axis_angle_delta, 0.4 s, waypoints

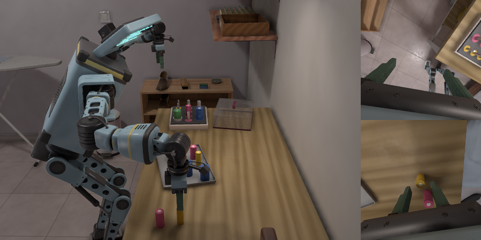R 280 -764 92, 0 0 -100, -23 -97 0, 44. L 437 345 245, 1 0 -100, 0 -100 0, 110. Base. Camera 78 -1683 828, 20 88 -42, 97 -24 -3

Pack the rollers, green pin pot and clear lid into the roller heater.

right position: 0.1 0.1 -4.1
